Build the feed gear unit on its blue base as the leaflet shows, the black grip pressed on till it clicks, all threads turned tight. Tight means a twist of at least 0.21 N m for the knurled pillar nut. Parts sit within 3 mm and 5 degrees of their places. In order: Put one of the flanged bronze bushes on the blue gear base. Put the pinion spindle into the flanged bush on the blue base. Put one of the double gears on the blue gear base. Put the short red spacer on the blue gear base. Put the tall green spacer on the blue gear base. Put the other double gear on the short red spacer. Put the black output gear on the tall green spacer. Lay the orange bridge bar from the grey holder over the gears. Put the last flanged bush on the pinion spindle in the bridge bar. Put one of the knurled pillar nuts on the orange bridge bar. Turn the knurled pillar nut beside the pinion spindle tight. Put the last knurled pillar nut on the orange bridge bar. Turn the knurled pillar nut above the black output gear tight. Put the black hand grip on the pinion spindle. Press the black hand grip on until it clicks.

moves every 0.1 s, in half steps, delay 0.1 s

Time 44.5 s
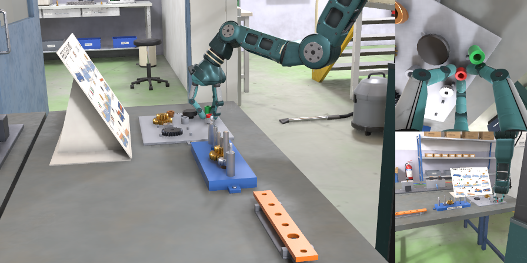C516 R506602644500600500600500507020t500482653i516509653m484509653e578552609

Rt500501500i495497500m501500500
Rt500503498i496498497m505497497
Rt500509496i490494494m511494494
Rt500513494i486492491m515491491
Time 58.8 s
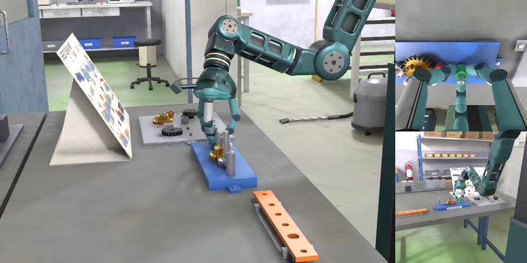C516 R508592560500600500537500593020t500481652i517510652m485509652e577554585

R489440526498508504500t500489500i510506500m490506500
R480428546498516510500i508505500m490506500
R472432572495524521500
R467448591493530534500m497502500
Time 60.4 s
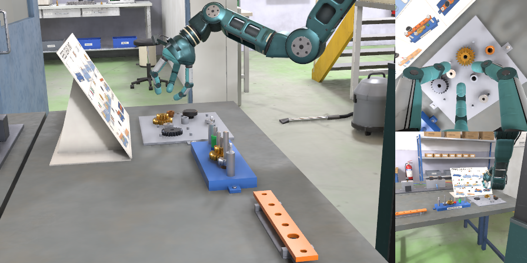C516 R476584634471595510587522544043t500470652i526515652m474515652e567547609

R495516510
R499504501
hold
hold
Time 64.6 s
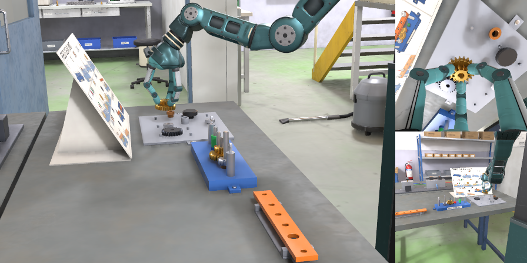C516 R477584625487599503596512524026t500479652i519511652m481511652e565547604

R543456408510472537500
R545460401510468534500
R547466397508466520500
R545470396504464507500
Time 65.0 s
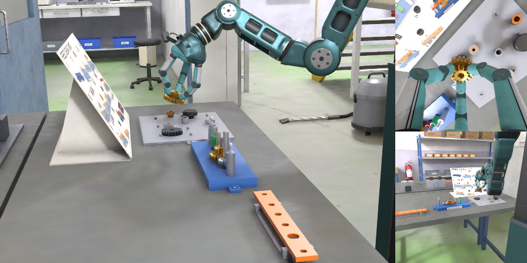C516 R486576604461592505583532546026t500479652i519511652m481511652e583556594

R544474394504462502500
R544480394504462499500
R545486393504460496500i483489491m517489491
R545490393505458490500
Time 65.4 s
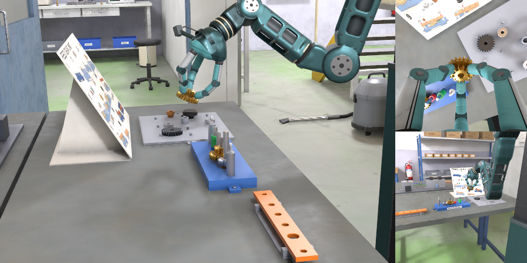C516 R497571577460592497563530571026t500479652i519511652m481511652e588558590

R545496393508458479500i483489491m517489491
R540504395510458469500i483489491m517489491
R529518411512464459500i483489491m517489491
R521526432512472459500i483489491m517489491
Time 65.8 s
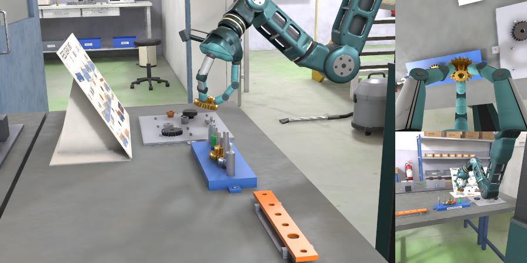C516 R506572558478597494545516588026t500479652i519511652m481511652e579555583

R513526458510484466500i483489491m517489491
R508522479507492478500i483489491m517489491
R505512493i483489491m517489491
Ri483489491m517489491
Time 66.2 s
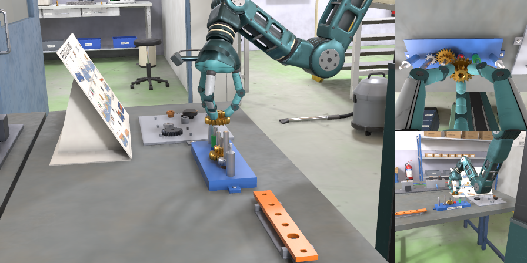C516 R509578549500600500537500593026t500479652i519511652m481511652e572552580

R501498501500500500500i483488491m517489491
Ri483488491m517489491
Ri483488491m517489491
R497502500i483488490m517489491
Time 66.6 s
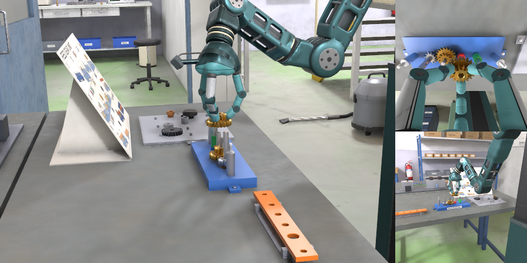C516 R510578550500600500537500593026t500479652i519511652m481511652e572552580

R499514501i483488490m517489491
R499526501i483488490m517489491
R501530501i483488490m517489491
R501528501i483488490m517489491
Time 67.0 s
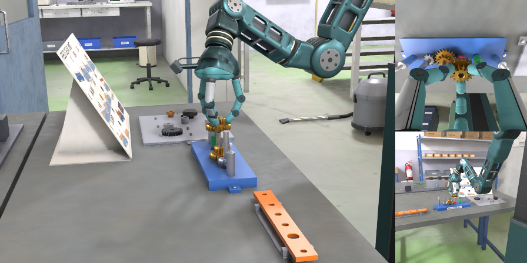C516 R509582550500600500537500593026t500479652i519511652m481511652e574553580

R500528500i483488490m516489491
R500528500i483488490m516488491
R500526500i483488490m517488491
R500520500i483488490m516488491
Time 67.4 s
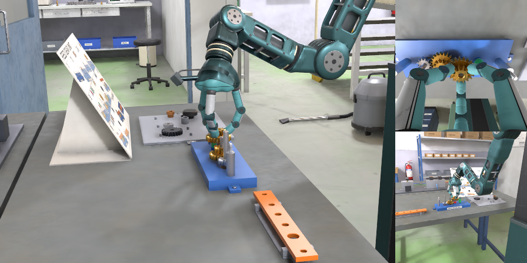C516 R509589550500600500537500593026t500479652i518511652m481511652e576554581

Ri483488490m516488490
R500500500i483488490m516488490
Ri484488490m516488490
Ri484488490m516488491
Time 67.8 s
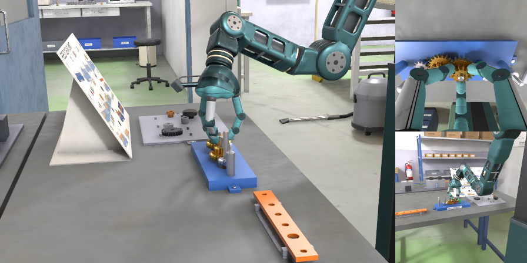C516 R509591550500600500537500593026t500479652i518511652m481511652e577554581

R500500500t500509496i489492494m511492494
R500498500t500502499i497498499m503498499
Rt500499500i501500500m499500500
Rt500499500i501501500m499501500
R499490501t500498500i501501500m499501500
R497472503t500498500i502501500m498501500
R494452511500498503500t500493500i506503500m494503500
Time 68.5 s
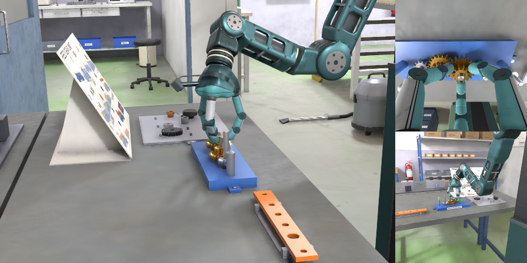C516 R509589550500600500537500593032t500476652i521512652m479512652e576554581

R487434533498498507500t500488500i511506500m490506500
R476428560496496517500t500485500i513508500m487507500
R464448588496494531500
R457478607497494541500
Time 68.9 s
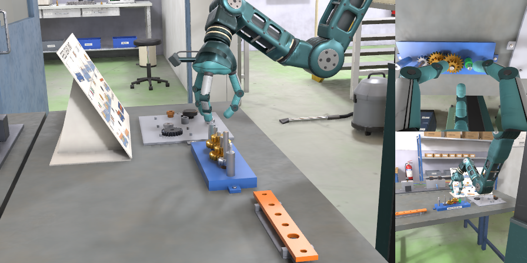C516 R505575559489599498534506594058t500462652i532518652m468518652e574553586

R454504613501492543500
R452520613508492536500
R450532608513492518500
R449540604516492499500
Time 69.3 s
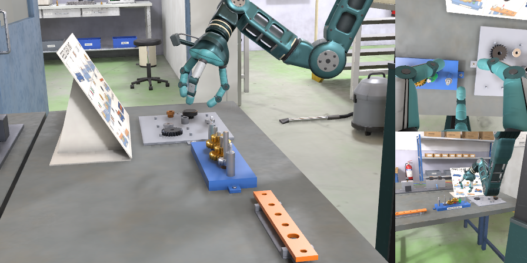C516 R492577587462593499525511596065t500459652i535520652m465520652e577554594

R452546599513492488500
R460546586511492485500
R472538558505492487500
R484526533502496490500
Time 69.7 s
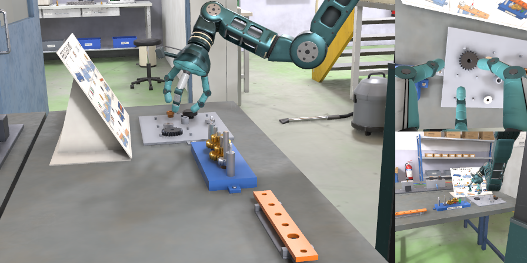C516 R484586604470595504520502598065t500459652i535520652m465520652e565547602

R495512513
R501504501501500499500
R501500499
hold
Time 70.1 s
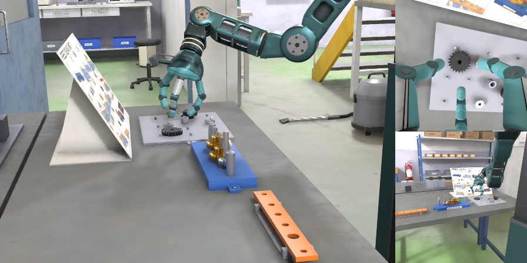C516 R483589607474596504519501598065t500459652i535520652m465520652e564546603

R496504501499498496500
R489518502498496480500
R480530502497494467500
R479534501497492467500
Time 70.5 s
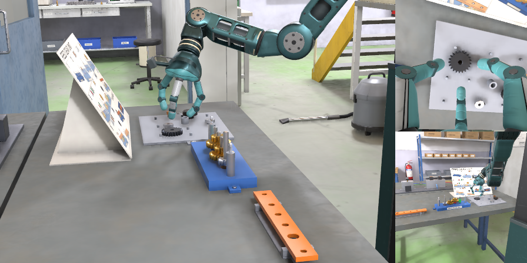C516 R482592607483599503517500599065t500459652i535520652m465520652e555539605

R484540501497494476500
R493542501498496483500
R500536500
R504526499
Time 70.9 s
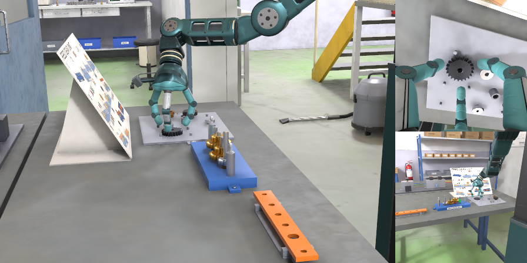C516 R479600608500600500513500599065t500459652i535520652m465520652e543526608

hold
hold
Rt500501500i499499500m501499500
Rt500504500i496498500m504498500
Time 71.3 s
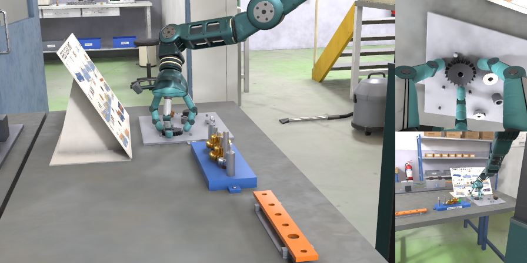C516 R480602607500600500513500599065t500459652i535520652m465520652e543526608

hold
Rt500505500i496498500m504498500
Rt500504500i496498500m504498500
Rt500504500i496498500m504498500
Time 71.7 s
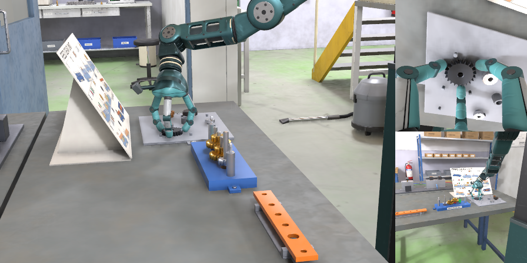C516 R480603608500600500513500599056t500464652i531518652m469518652e543526608

Rt500499500i496498500m504498500
Rt500502499i498499499m503498499
Rt500509497i489494496m511494496
Rt500516495i481489492m519489492
Rt500518494i478487490m522487490
hold
Ri479488491m521488491
hold
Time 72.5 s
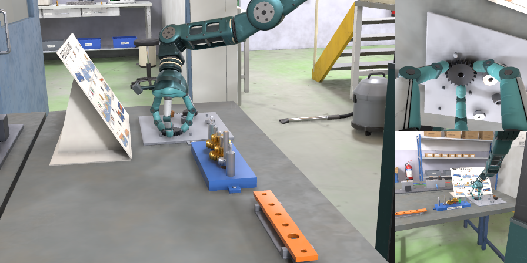C516 R480603608500600500513500599049t500467652i528516652m471516652e543526608

hold
R500480497
R502460493500502500500
R509452483500506503500
R518448475500508508500
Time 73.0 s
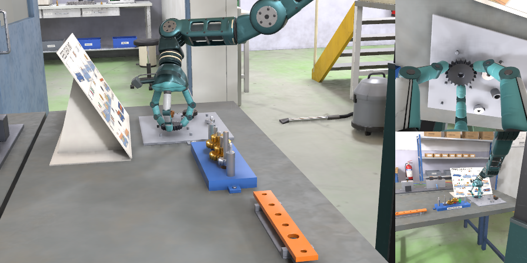C516 R480596606499600500515500599049t500467652i528516652m472516652e547532606

R522446471501508513500
R524448461501510518500
R530452450498514524500
R536456445497514530500
